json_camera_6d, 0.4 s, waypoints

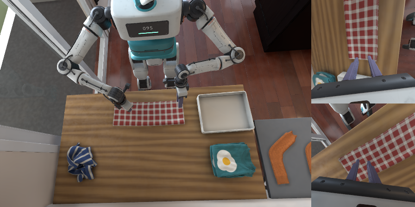R -180 30 1088, 7 29 95, 78 58 -24, 30. L 150 -4 1060, 7 62 78, -12 -77 62, 37. Base. Camera 1899, -7 -30 -95
{"right": {"position": [-0.180, 0.030, 1.088], "rotation": [0.625, -0.758, 0.187, 0.777, 0.583, -0.237], "gripper": 0.030}, "left": {"position": [0.150, -0.004, 1.060], "rotation": [-0.990, 0.136, -0.023, -0.121, -0.774, 0.621], "gripper": 0.037}, "base": [0.000, 0.000, 0.000]}

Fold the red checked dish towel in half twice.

{"right": {"position": [-0.157, 0.043, 1.084], "rotation": [0.531, -0.818, 0.221, 0.845, 0.491, -0.213], "gripper": 0.037}, "left": {"position": [0.139, 0.021, 1.051], "rotation": [-0.978, 0.205, -0.037, -0.203, -0.893, 0.401], "gripper": 0.043}, "base": [0.000, 0.000, 0.000]}
